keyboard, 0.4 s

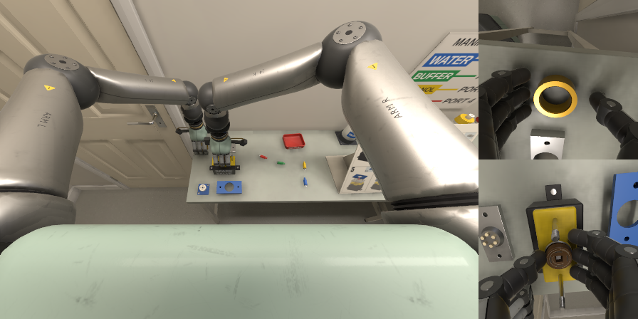R -67 584 341, 0 100 -3, 1 -3 -100, 25, tips 0 -21 144, 23 19 146, 0 22 146, -23 19 146. L -181 661 458, 0 100 -2, -1 2 100, 65, tips 0 44 145, 23 -38 147, 0 -39 147, -23 -38 147. Base. Head 0 60. Camera 679, 0 87 50, 100 0 0

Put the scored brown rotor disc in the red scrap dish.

R> r13 x15 thumb 0 -1 1 middle 0 -1 0 L> a2 r44 s16 x7 thumb 0 -7 1 index 0 5 0 middle 0 5 0 ring 0 5 0
